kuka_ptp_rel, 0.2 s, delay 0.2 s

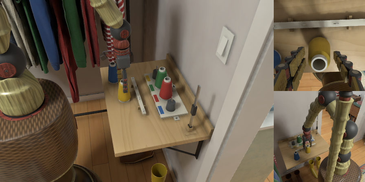R joints -6 2 38 111 2 27 13, 461 61 95, 0 0 -100, -15 -99 0, 62. Torso joints 245. Base. Camera 221 -722 786, 27 69 -67, 93 -37 0

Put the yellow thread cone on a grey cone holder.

PTP_REL {A1 0.01, A2 0.06, A3 0.00, A4 -0.07, A5 0.00, A6 0.03, A7 -0.01}
